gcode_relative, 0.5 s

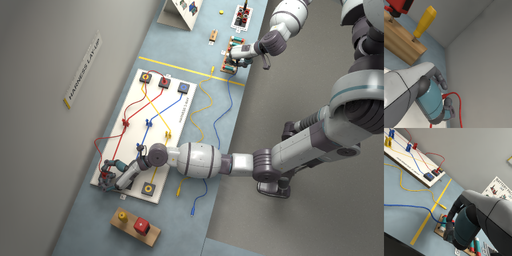R 457 -161 74, 6 -10 -99, 100 1 6, 0, tips 23 45 133, 28 64 136, 9 54 87. L 876 523 68, 97 5 -26, 9 -98 16, 14, tips 24 -34 133, 26 -82 135, 9 -55 93. Base. Camera 453 852 1495, 8 -41 -91, -96 -27 4

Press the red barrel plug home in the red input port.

T1 G91 G1 X0.0 Y0.0 Z0.0 A0.0 B0.0 C0.0 S0.2
T2 G91 G1 X0.0 Y0.0 Z0.0 A0.0 B0.0 C0.0 S5.6
T2 M100 (thumb) 0.1 -4.8 -0.5
T2 M100 (index) 1.4 7.6 0.0
